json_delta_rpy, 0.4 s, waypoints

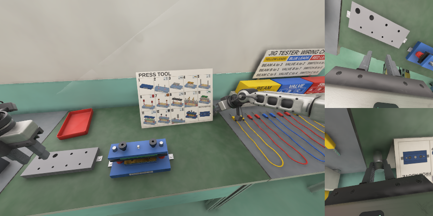R 614 -391 46, 55 16 -82, -27 96 0, 24. L 332 353 157, 0 0 -100, 19 -98 0, 39. Base. Camera 126 -9 479, 78 -8 -62, -10 -99 0

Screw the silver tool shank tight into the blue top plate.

{"right": {"position": {"x": -64.4, "y": 11.9, "z": 87.0}, "rotation": {"roll": -0.1, "pitch": -0.2, "yaw": -6.2}, "grip": 0.00}, "left": {"position": {"x": -0.2, "y": 0.2, "z": 0.1}}, "base": {"forward": -0.2, "left": 0.0, "turn_left": 0.0}}
